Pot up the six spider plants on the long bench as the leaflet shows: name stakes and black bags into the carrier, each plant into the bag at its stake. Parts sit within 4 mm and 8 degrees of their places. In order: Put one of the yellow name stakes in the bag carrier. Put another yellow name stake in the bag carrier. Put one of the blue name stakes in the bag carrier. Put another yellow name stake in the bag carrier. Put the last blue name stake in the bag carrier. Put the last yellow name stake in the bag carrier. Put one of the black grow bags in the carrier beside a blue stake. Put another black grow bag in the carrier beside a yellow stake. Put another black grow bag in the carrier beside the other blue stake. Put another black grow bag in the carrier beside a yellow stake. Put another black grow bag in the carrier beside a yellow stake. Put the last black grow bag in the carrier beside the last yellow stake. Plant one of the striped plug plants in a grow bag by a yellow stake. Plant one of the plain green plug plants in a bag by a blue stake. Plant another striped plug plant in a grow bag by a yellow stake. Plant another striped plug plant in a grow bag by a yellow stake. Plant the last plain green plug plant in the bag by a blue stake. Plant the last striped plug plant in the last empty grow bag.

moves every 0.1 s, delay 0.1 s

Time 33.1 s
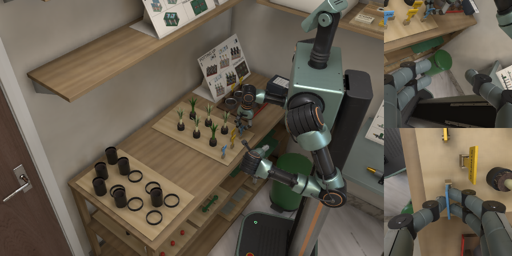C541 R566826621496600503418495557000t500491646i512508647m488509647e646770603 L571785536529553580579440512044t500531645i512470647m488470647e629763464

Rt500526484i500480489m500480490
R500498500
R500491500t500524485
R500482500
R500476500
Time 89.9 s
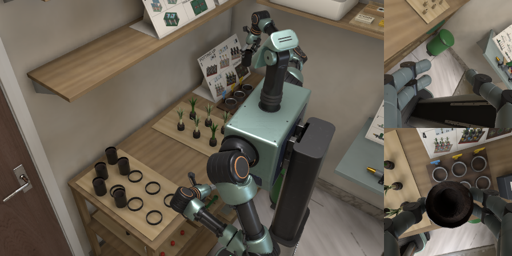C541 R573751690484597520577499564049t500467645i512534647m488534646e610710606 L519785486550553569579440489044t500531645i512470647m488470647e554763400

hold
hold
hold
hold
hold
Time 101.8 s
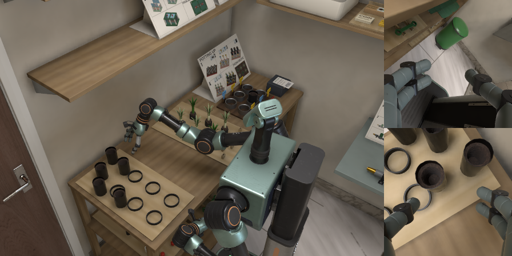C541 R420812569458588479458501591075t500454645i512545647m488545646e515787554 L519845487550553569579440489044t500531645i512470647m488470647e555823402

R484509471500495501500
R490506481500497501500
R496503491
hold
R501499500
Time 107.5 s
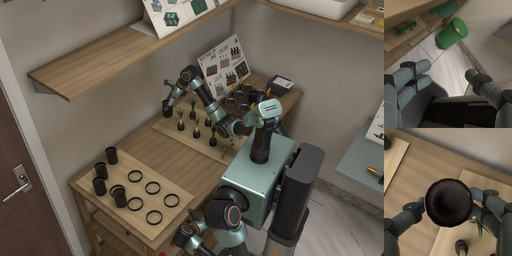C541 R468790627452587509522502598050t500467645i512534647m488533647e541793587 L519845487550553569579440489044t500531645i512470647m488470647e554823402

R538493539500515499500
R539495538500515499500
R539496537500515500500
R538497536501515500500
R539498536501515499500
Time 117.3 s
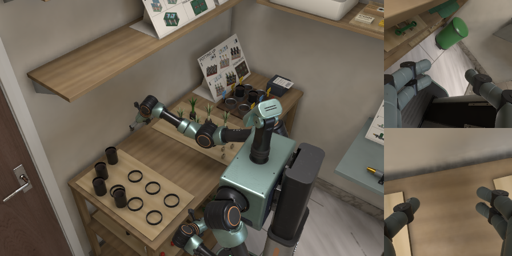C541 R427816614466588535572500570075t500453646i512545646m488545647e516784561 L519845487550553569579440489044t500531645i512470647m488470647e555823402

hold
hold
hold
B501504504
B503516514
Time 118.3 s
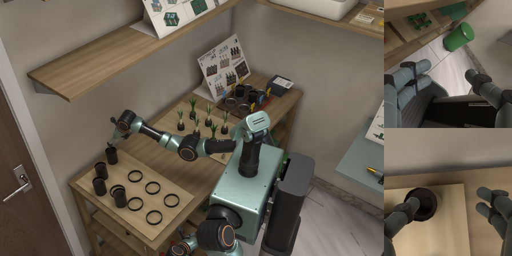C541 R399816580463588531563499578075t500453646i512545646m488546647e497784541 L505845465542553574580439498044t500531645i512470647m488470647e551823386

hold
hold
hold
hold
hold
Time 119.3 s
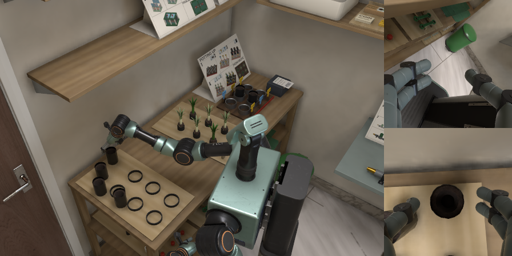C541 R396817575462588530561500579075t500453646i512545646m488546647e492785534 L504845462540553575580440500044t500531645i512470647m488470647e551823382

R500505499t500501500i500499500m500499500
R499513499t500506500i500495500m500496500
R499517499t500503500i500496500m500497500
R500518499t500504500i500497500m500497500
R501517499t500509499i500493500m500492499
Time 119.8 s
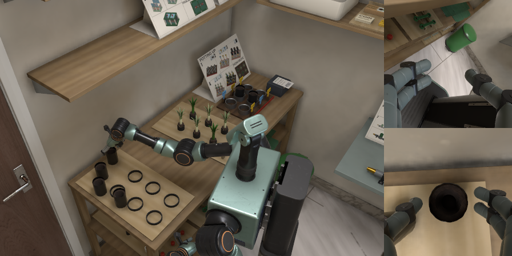C541 R395823575462588530562500579068t500457646i512542646m488543647e492785534 L504845462540553575580440500044t500531645i512470647m488470647e551823382

R502515499t500505500i500495500m500495500
R501508500t500505500i500495500m500495500
Rt500505500i500495500m500495500
Ri500495500m500495500
Rt500500501i500495500m500495500
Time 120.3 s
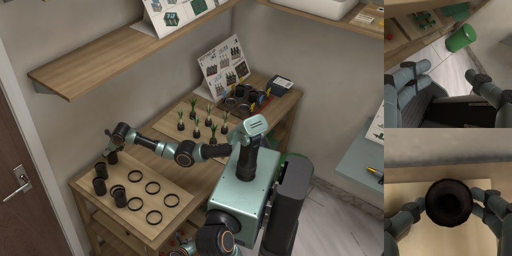C541 R395828575462588530562500579053t500465645i512535647m488535647e493787534 L504845462540553575580440500044t500531645i512470647m488470647e551823382

Rt500504500i500497500m500497500
Rt500512498i500493499m500493499
Rt500519495i500489498m500489498
Ri500488497
R501497500t500518495i500486497m500486497
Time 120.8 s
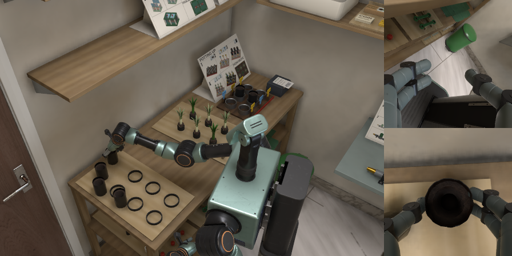C541 R395828575462588530562500579050t500467645i512534647m488534647e493787534 L504845462540553575580440500044t500531645i512470647m488470647e551823382

R501489500
R502480500
R505474502500501500500
R509471507500502500500
R517471516500503500500
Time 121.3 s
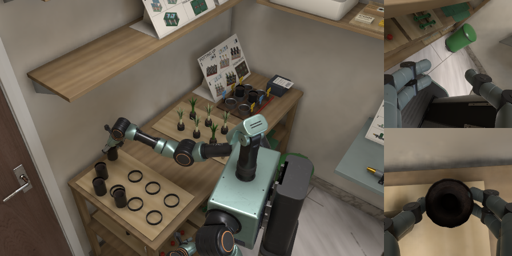C541 R396820576462588530562500578050t500467645i512534647m488534647e492786534 L504845462540553575580440500044t500531645i512470647m488470647e551823382

R525472523500504500500
R531474529500505500500
R534476532499506500500
R537479534499507499500
R537482533500507499500
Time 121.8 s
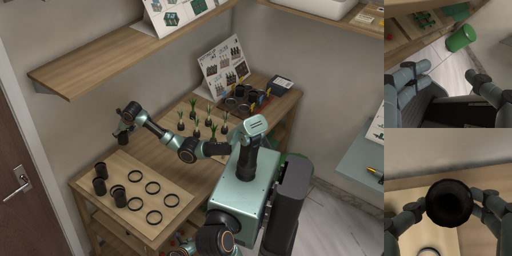C541 R411806590465588533569501572050t500467645i512534647m488534647e496790542 L504845462540553575580440500044t500531645i512470647m488470647e551823382

R537483533500507500500
R538484534500507500500
R538485534500507499500
R540486534500508499500
R539487533500508500500
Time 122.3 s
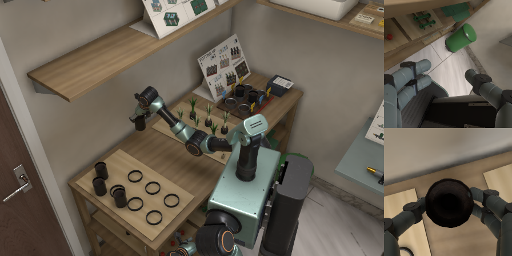C541 R432797609470588537578500562050t500467645i512534647m488534647e505792556 L504845462540553575580440500044t500531645i512470647m488470647e551823382

R539487533500508500500
R541487534500508500500
R540489532500508499500
R540490532500509499500
R541490532500509500500
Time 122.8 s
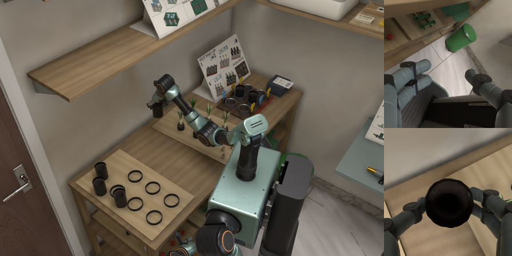C541 R454792628477588541587500549050t500467645i512534647m488534647e518791571 L504845462540553575580440500044t500531645i512470647m488470647e551823382

R541490531500509500500
R542491531500509500500
R542494530500509499500
R543494530500509499500
R542495530501509500500
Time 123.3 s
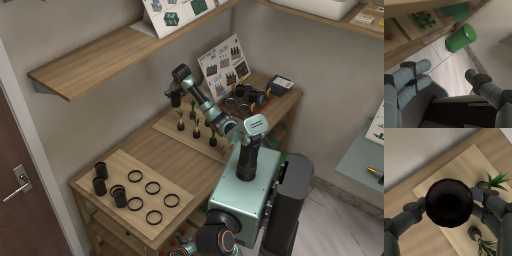C541 R477788646485588544594500533050t500467645i512534647m488534647e535786583 L504845462540553575580440500044t500531645i512470647m488470647e551823382

R544496530501509500500
R543498528500509500500
R544499528500509500500
R545501528501508500500
R544503527501508500500
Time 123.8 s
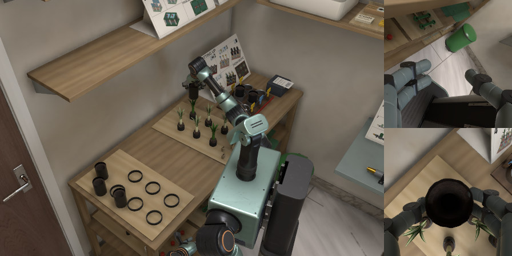C541 R501788663492588547599500517050t500467645i512534647m488534647e553780590 L504845462540553575580440500044t500531645i512470647m488470647e551823382

R543505526501508500500
R544507527501508500500
R545510526500508500500
R544512524500508500500
R543515523501508500500
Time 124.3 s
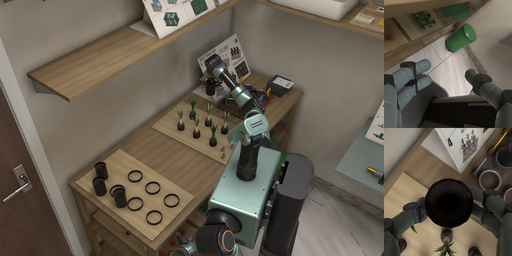C541 R526793678500588548600500502050t500467645i512534647m488534647e571773593 L504845462540553575580440500044t500531645i512470647m488470647e551823382

R542519521501507500500
R541523520501507500500
R539526518501507500500
R536529515500507500500
R530529512500506500500
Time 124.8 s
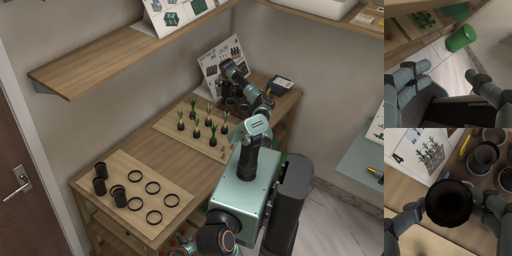C541 R548806690506587548599500488050t500467645i512534647m488534647e582767592 L504845462540553575580440500044t500531645i512470647m488470647e551823382

R522525508501504500500
R514516504501502500500
R508506501
R502500499500501500500
hold
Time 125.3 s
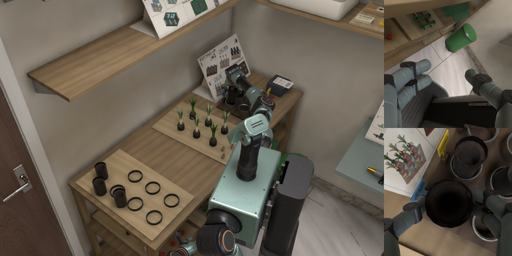C541 R557817694509587548598500482050t500467645i512534647m488534647e582769592 L504845462540553575580440500044t500531645i512470647m488470647e550823382

hold
hold
R501498498
R500501498
R498507498499500500500
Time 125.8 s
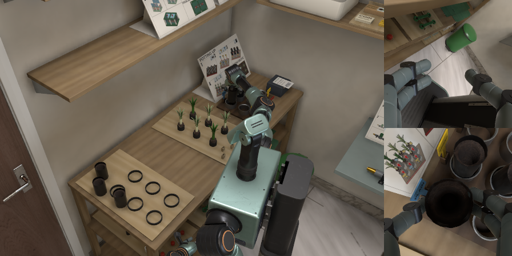C541 R557817694509587548598500482050t500467645i512534647m488534647e582769592 L504845462540553575580440500044t500531645i512470647m488470647e551823382

R497513498498500500500
R498515498
R500515498
R501514498
R501510499t500509498i500493499m500493499
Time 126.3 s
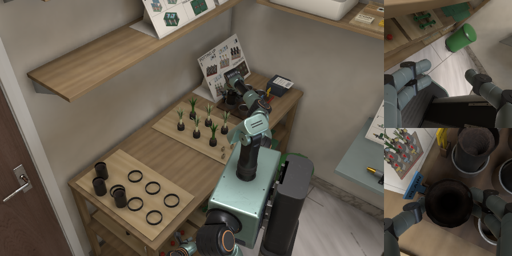C541 R556825693509588546598499482050t500467645i512534647m488534647e579773592 L504845462540553575580440500044t500531645i512470647m488470647e551823382

Rt500499500i500499500m500499500
R500499498t500499500i500502500m500502500
Rt500498500i500503500m500503500
Rt500497500i500504500m500504500
Rt500493500i500506500m500506500
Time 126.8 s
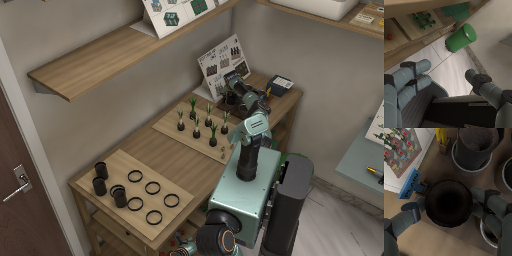C541 R556827693509588546598500482055t500464645i512536647m488536647e578775591 L504845462540553575580440500044t500531645i512470647m488470647e551823382

Rm500504500
Ri500503500
Rt500499500
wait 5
R500498498
R499498497
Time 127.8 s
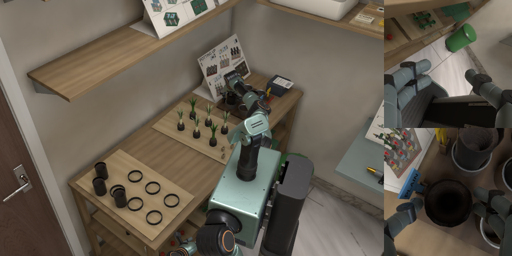C541 R556827693509588546598500482066t500458645i512541647m488541647e578775591 L504845462540553575580440500044t500531645i512470647m488470647e551823382

hold
hold
hold
R501488499
R501478499t500496500i500504500m500504500
R500470498t500495500i500505500m500505500
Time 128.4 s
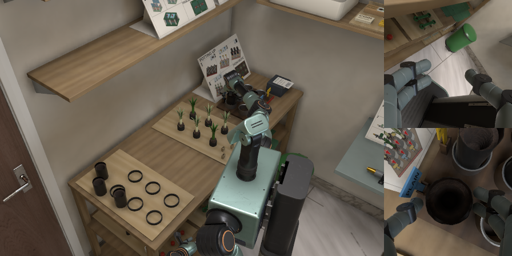C541 R556826693509588546598499482066t500458645i512541647m488541647e579774591 L504845462540553575580440500044t500531645i512470647m488470647e551823382

R497469496500499500500t500496500i500504500
R490472492500498500500
R481476487499496500500
R470479481498494499500
R461481476498493499500
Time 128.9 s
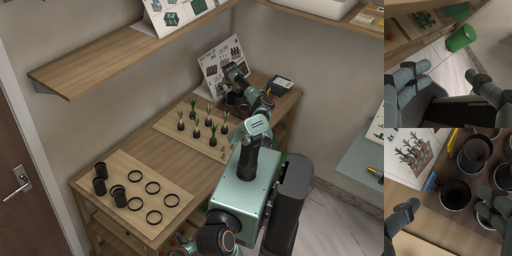C541 R551811690508588546599499485074t500454645i512545647m488545647e582768592 L504845462540553575580440500044t500531645i512470647m488470647e551823382

R456485472498492499500
R456488471498491499500
R456491471498491499500
R456493470498491499500
R455494469498490500500
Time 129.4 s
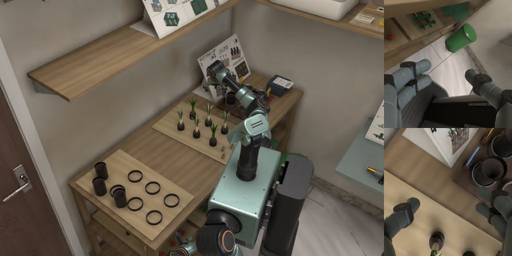C541 R528804676503590544600497500075t500454645i512545647m488545647e575773592 L504845462540553575580440500044t500531645i512470647m488470647e551823382

R455495469498490500500
R455495468498490500500
R457496468498490500500
R457497468498489500500
R457497468498488500500
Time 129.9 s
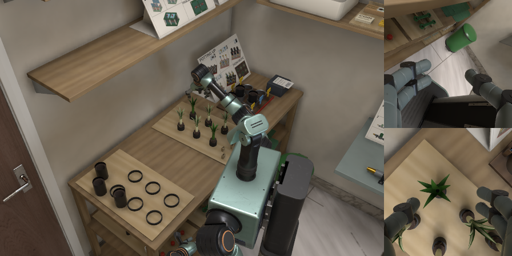C541 R502802659495591540598496520075t500454645i512545647m488545647e560783590 L504845462540553575580440500044t500531645i512470647m488470647e551823382

R457498467499488500500
R458499465499489500500
R459499465499489500500
R459499465499488501500
R459500464499488502500
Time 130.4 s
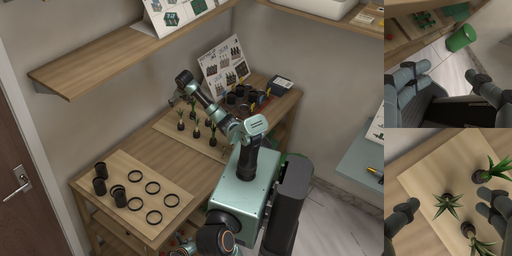C541 R478802641487592536591497541075t500454645i512545647m488545647e541791583 L504845462540553575580440500044t500531645i512470647m488470647e551823382

R460501464499488502500
R460501464500488501500
R460502462500488501500
R460502462500489502500
R461503462500489503500
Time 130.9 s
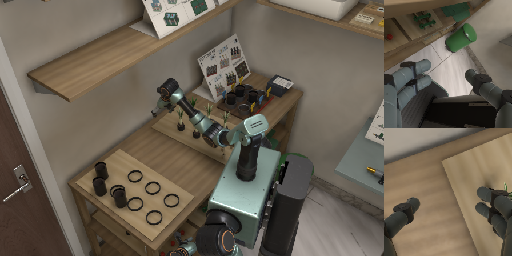C541 R455803622478592531580499560075t500454645i512545647m488545647e524796571 L504845462540553575580440500044t500531645i512470647m488470647e551823382

R462504462501489502500
R462504463501489502500
R462504462501489503500
R462504461501489503500
R463505460501490502500
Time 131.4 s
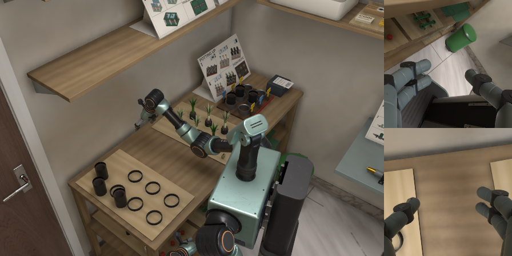C541 R433805601468591526566501576075t500454645i512545647m488545647e510798557 L504845462540553575580440500044t500531645i512470647m488470647e551823382

R464506461502490502500
R463506460502490502500
R464506460501490502500
R467507460501491502500
R467508460501491502500
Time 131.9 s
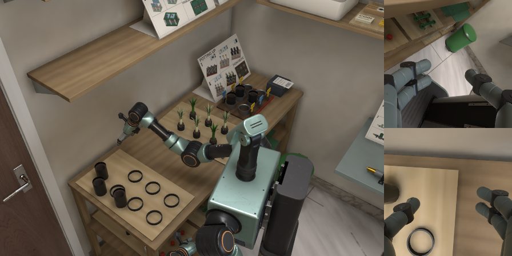C541 R412809580461589521550501587075t500454645i512545647m488545647e499796541 L504845462540553575580440500044t500531645i512470647m488470647e551823382

R468508460501491502500
R469508459501491502500
R470507459501491501500
R473507461501492501500
R481505471500494501500
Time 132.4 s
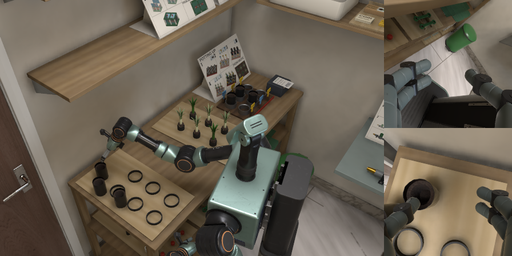C541 R393814557456588516534500594075t500454645i512545647m488545647e492789528 L504845462540553575580440500044t500531645i512470647m488470647e551823382

R488504480500496501500
R495501491500498501500
hold
R501499500
hold
